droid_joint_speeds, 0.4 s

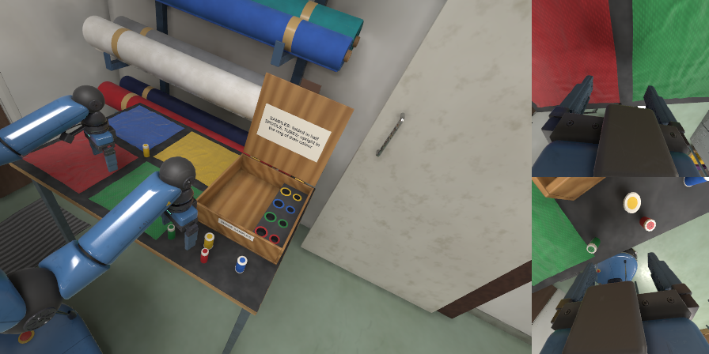R joints -5 18 96 0 -114 5, 531 -177 121, 0 0 -100, 0 -100 0, 94. L joints 2 16 95 0 -111 -2, 523 231 94, 0 0 -100, 0 -100 0, 94. Torso joints 715. Base. Camera 293 -526 753, 65 37 -67, 65 -73 22

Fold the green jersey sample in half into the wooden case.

[-0.07, 0.05, -0.08, 0.00, 0.03, -0.33, 0.04, -0.03, 0.03, -0.05, 0.00, 0.02, 0.43, 0.04, 0.000, 0.000, 0.000, 0.000]
